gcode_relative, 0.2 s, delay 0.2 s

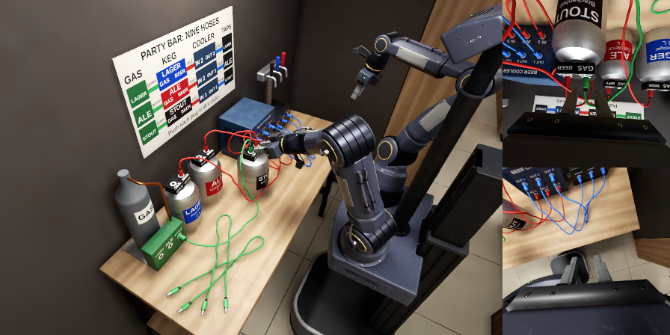R 276 -333 1162, 25 -5 -97, -21 -98 0, 31. L 511 39 1049, 85 -10 -52, 12 99 0, 31. Base. Camera 106 814 1759, 36 -64 -68, -86 -50 1

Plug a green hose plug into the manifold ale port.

T2 G91 G1 X-15.0 Y17.4 Z4.2 A-0.3 B0.3 C7.8 S30.8
